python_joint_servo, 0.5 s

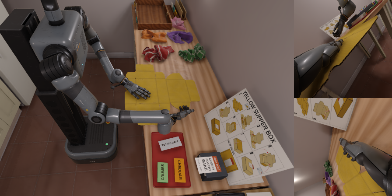R joints 21 12 9 72 78 -56 60, 688 -170 915, 28 94 20, 71 -6 -70, 0, tips 67 95 79, 27 81 105, 6 85 111, -16 79 106. L joints 5 38 -65 97 -57 -26 91, 421 -3 767, 37 -23 -90, -75 49 -43, 29, tips 58 -103 74, 33 -143 96, 6 -154 101, -22 -144 97. Torso joints 709. Base. Camera 368 -780 1743, 10 62 -78, 99 -8 6
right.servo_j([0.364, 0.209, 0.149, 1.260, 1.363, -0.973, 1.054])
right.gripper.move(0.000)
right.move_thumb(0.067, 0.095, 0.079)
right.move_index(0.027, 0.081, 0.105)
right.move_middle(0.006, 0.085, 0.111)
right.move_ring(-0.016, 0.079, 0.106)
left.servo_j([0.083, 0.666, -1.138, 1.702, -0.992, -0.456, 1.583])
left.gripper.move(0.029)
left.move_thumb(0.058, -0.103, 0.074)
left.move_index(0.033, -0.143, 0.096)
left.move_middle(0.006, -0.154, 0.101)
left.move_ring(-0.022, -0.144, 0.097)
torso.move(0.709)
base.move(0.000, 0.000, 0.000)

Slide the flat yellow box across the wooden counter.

right.servo_j([0.370, 0.211, 0.150, 1.252, 1.364, -0.973, 1.053])
left.servo_j([0.121, 0.633, -1.169, 1.669, -0.914, -0.527, 1.549])
left.gripper.move(0.013)
left.move_thumb(0.058, -0.103, 0.075)
left.move_index(0.032, -0.137, 0.102)
left.move_middle(0.006, -0.148, 0.107)
left.move_ring(-0.022, -0.141, 0.101)
torso.move(0.708)
